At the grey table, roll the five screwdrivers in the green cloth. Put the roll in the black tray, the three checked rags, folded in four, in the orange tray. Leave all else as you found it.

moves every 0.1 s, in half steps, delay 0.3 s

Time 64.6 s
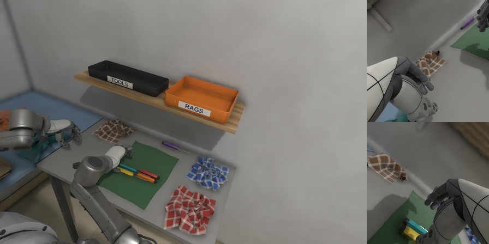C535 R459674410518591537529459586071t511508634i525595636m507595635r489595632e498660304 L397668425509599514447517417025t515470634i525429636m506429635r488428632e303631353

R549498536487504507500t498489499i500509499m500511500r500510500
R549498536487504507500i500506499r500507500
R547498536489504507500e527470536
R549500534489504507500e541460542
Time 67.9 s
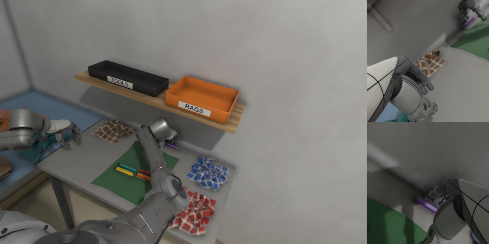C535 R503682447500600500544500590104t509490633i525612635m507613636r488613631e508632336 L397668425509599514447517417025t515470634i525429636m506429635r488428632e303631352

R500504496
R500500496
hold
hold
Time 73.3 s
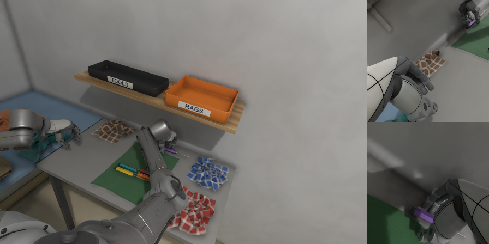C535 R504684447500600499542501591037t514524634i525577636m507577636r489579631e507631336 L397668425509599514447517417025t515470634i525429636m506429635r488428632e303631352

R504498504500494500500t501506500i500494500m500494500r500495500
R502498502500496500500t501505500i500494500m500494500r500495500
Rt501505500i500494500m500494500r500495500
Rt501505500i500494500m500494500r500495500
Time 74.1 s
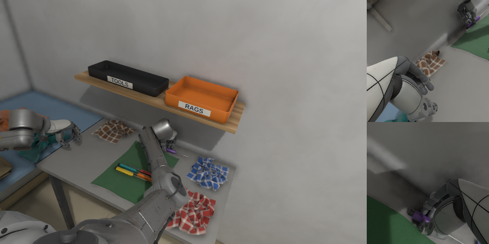C535 R504684449500600500537500593014t516534635i525563636m507564636r489566631e507630337 L397668425509599514447517417025t515470634i525429636m506429635r488428632e303631352

Rt503524491i498488495m499494497r500497499
Rt502523492r500496498
Rt502522492i498487495m500493497
Rt502522492
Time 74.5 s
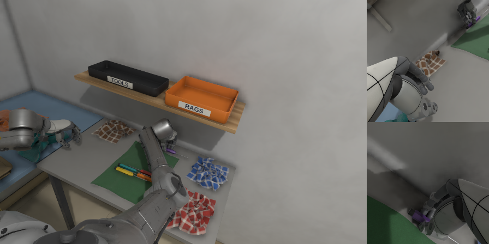C535 R504684449500600500537500593012t516535634i525563636m507563635r489561632e507630337 L397668425509599514447517417025t515470634i525429636m506429635r488428632e303631352

Rt502522492r500497499
Rt502522493m499494498
R500492496t502522493
R501484494t502522492
R499476494t502522492r500496498
R495470494t502522492
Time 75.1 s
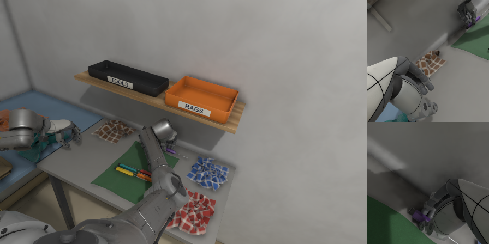C535 R504684449500600500537500593012t516535634i524563635m507563635r488561632e507630337 L397668425509599514447517417025t515470634i525429636m506429635r488428632e303631352

R485472485t502522492
R476478476502498498500t501522492r500498499
R463486463504498498500t501522492e512522477
R454490454504498498500t501522492
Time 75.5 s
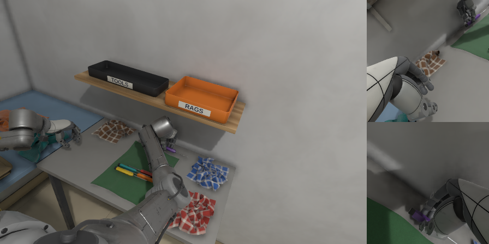C535 R503679448500600500537500593012t516536634i524563635m506563636r488560631e509630336 L397668425509599514447517417025t515470634i525429636m506429635r488428632e303631352

R448494449504498498500t501521492
R446496451t501521492
R446496451502498498500t501521493m500493497
R446496451504498498500t501521493
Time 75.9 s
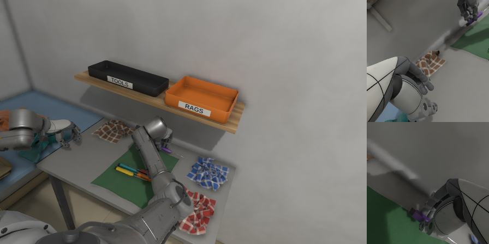C535 R495677441501600503536497593012t516536634i524563635m506563636r488561631e511637329 L397668425509599514447517417025t515470634i525429636m506429635r488428632e303631352

R446496449504498498500t501521493
R446494449504498498500t501522492e504516480
R448494449502496498500t501522492e515504487
R450496451502496498500t501522492e509508489
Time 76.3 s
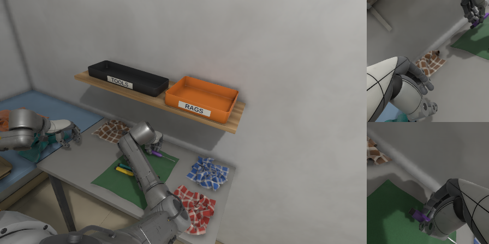C535 R484676431503600506535493593012t516535634i524563635m506563636r488560631e509644323 L397668425509599514447517417025t515470634i525429636m506429635r488428632e303631353

R448496451504498500500t500522493e493516485
R446496451504498498500t500522493
R446494449502498498500t500522493
R448496451502498498500t500522492
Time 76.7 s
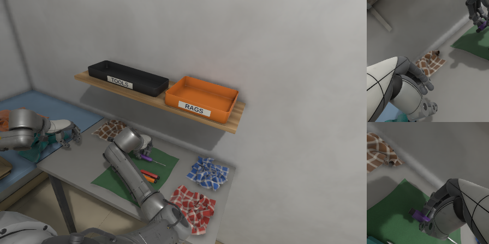C535 R473675421504600509533490594012t516535634i524563635m506563636r488560631e510647319 L397668425509599514447517417025t515470634i525429636m506429635r488428632e303632353

R457500458502498498500t500522492
R469504465t500522492r500499500
R482508476t500522492
R493508485500500500500t500521492
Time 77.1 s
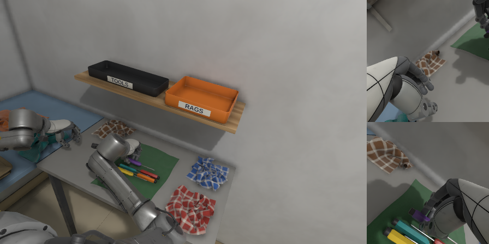C535 R462675412505599512532487594012t516535634i524563635m506563636r488560631e506651315 L397668425509599514447517417025t515470634i525429636m506429635r488428632e303631353

Rt500521492r501498499
Rt500521492
Rt500521493
Rt500521493
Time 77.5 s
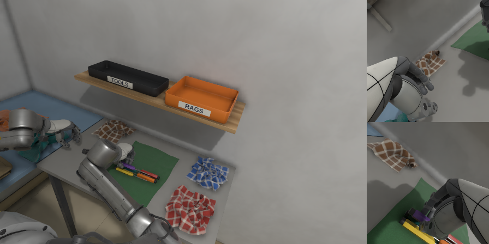C535 R459676408506599513531486594012t516536634i524563635m506563636r488561631e505653313 L397668425509599514447517417025t515470634i525429636m506429635r488428632e303631353

R500500498t499521493
R500502498t499522493
R500504500498500500500t499522493
R502506500496502500500t499522492
R502508502494502499500t499522492
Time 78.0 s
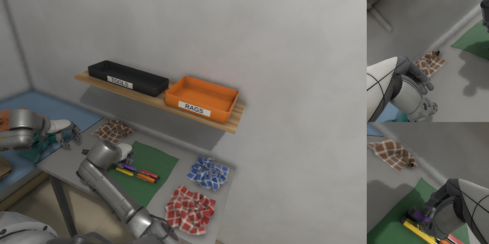C535 R459677408506599512531486594012t516535634i524563635m506563636r489561631e505653313 L397668425509599514447517417025t515470634i525429636m506429635r488428632e303631353

R502508502494502499500t499522492
R500508502494502499500t499521492
R502506500494502499500t499521492
R500504500t499521492
